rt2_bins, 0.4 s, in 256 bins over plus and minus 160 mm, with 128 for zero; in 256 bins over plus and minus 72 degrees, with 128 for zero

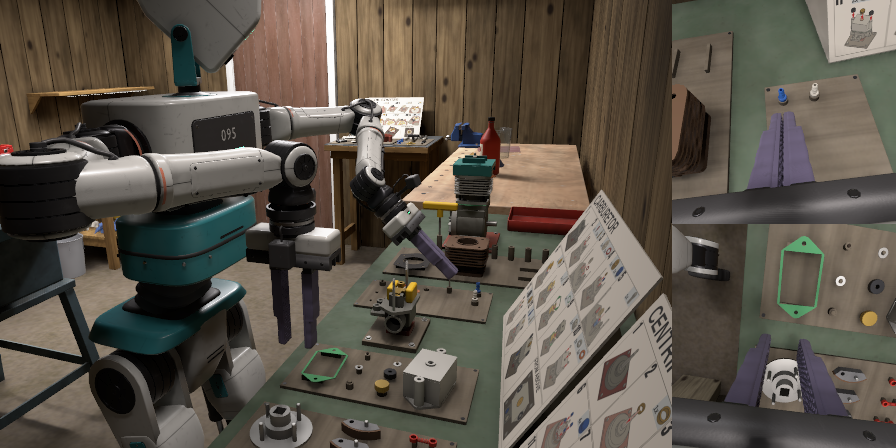R 386 -215 96, 0 0 -100, 100 3 0, 31. L 523 234 50, 71 2 -71, 3 -100 0, 2. Base. Camera 732 -863 480, -38 88 -28, 92 39 -3

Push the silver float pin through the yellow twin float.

0 128 128 128 128 128 128 194 128 128 135 128 128 128 255 128 128 128
